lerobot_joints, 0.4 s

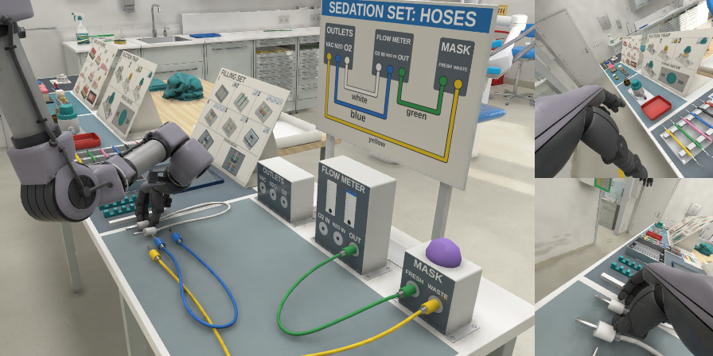R joints -2 11 96 54 -86 -55, 365 -201 886, -23 19 -95, 48 88 6, 28, tips 15 25 124, 22 68 125, 5 68 125, -11 40 66, -27 38 59. L joints 15 -2 116 -23 -93 43, 516 321 1141, 20 -10 -97, -66 -75 -6, 96, tips 15 12 123, 26 -105 124, 5 -106 125, -16 -106 122, -40 -102 103. Torso joints 627. Base. Camera -436 -866 1430, 84 37 -39, 40 -92 0
{"right_j1.pos": -1.9, "right_j2.pos": 11.4, "right_j3.pos": 96.3, "right_j4.pos": 54.1, "right_j5.pos": -86.4, "right_j6.pos": -54.7, "right_grip.pos": 30, "right_thumb_x.pos": 14.8, "right_thumb_y.pos": 25.0, "right_thumb_z.pos": 123.9, "right_index_x.pos": 22.4, "right_index_y.pos": 68.4, "right_index_z.pos": 125.1, "right_middle_x.pos": 5.0, "right_middle_y.pos": 68.5, "right_middle_z.pos": 124.7, "right_ring_x.pos": -11.3, "right_ring_y.pos": 40.3, "right_ring_z.pos": 65.7, "right_little_x.pos": -27.1, "right_little_y.pos": 37.9, "right_little_z.pos": 59.1, "left_j1.pos": 15.0, "left_j2.pos": -2.0, "left_j3.pos": 115.9, "left_j4.pos": -23.4, "left_j5.pos": -93.1, "left_j6.pos": 42.8, "left_grip.pos": 100, "left_thumb_x.pos": 15.0, "left_thumb_y.pos": 12.0, "left_thumb_z.pos": 123.1, "left_index_x.pos": 25.9, "left_index_y.pos": -105.4, "left_index_z.pos": 124.4, "left_middle_x.pos": 5.0, "left_middle_y.pos": -106.2, "left_middle_z.pos": 125.3, "left_ring_x.pos": -16.1, "left_ring_y.pos": -106.4, "left_ring_z.pos": 121.7, "left_little_x.pos": -39.7, "left_little_y.pos": -102.0, "left_little_z.pos": 103.2, "t1.pos": 626.7, "forward.pos": 0.0, "left.pos": 0.0, "turn_left.pos": 0.0}

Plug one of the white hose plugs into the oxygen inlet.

{"right_j1.pos": -2.0, "right_j2.pos": 11.3, "right_j3.pos": 96.1, "right_j4.pos": 53.9, "right_j5.pos": -86.3, "right_j6.pos": -54.9, "right_grip.pos": 21, "right_thumb_x.pos": 15.2, "right_thumb_y.pos": 33.1, "right_thumb_z.pos": 122.8, "right_index_x.pos": 22.4, "right_index_y.pos": 64.4, "right_index_z.pos": 125.1, "right_middle_x.pos": 5.0, "right_middle_y.pos": 65.3, "right_middle_z.pos": 124.5, "right_ring_x.pos": -11.3, "right_ring_y.pos": 40.4, "right_ring_z.pos": 63.7, "right_little_x.pos": -27.1, "right_little_y.pos": 37.9, "right_little_z.pos": 57.1, "left_j1.pos": 15.0, "left_j2.pos": -2.0, "left_j3.pos": 115.9, "left_j4.pos": -23.3, "left_j5.pos": -93.1, "left_j6.pos": 42.8, "left_grip.pos": 100, "left_thumb_x.pos": 15.0, "left_thumb_y.pos": 11.9, "left_thumb_z.pos": 123.1, "left_index_x.pos": 25.9, "left_index_y.pos": -105.4, "left_index_z.pos": 124.4, "left_middle_x.pos": 5.0, "left_middle_y.pos": -106.2, "left_middle_z.pos": 125.3, "left_ring_x.pos": -16.1, "left_ring_y.pos": -106.4, "left_ring_z.pos": 121.7, "left_little_x.pos": -39.7, "left_little_y.pos": -102.0, "left_little_z.pos": 103.2, "t1.pos": 626.7, "forward.pos": 0.1, "left.pos": 0.0, "turn_left.pos": 0.0}
